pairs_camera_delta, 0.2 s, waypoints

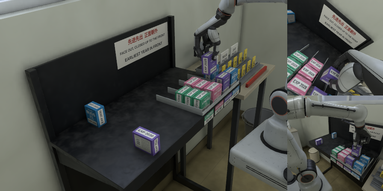R 303 -184 1291, 19 90 39, -73 -14 67, 33, tips 21 39 177, 34 94 178, 9 94 178, -14 58 91, -30 56 82. Base. Camera 651, -8 -87 -48

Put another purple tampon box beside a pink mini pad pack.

position x=-3 y=+20 z=+13 rotation rx=+1.3 ry=+0.0 rz=+1.8 grip=-3 thumb thumb_x=+0 thumb_y=+2 thumb_z=-1 index index_x=+0 index_y=-1 index_z=+0 middle middle_x=+0 middle_y=-2 middle_z=-1 ring ring_x=+0 ring_y=+0 ring_z=+0 little little_x=+0 little_y=+0 little_z=+0 | base forward=+0 left=+0 turn_left=+0.0
